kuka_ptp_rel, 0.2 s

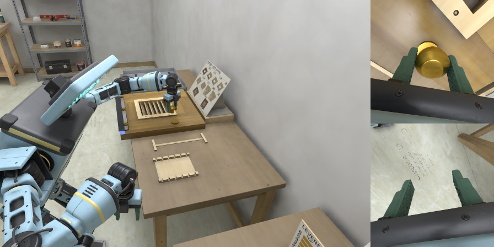R joints 128 66 -88 124 98 -96 -31, 421 -299 936, 0 0 -100, 100 -1 0, 62. L joints 119 60 -78 68 85 -99 143, 570 515 931, 1 0 -100, 71 71 0, 46. Torso joints 356. Base. Camera 590 -861 1712, 4 84 -54, 100 -3 4

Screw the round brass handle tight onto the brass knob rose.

L: PTP_REL {A1 -1.19, A2 -2.12, A3 -0.23, A4 -1.36, A5 -0.52, A6 1.01, A7 0.85}
L: GRIP(35.8)
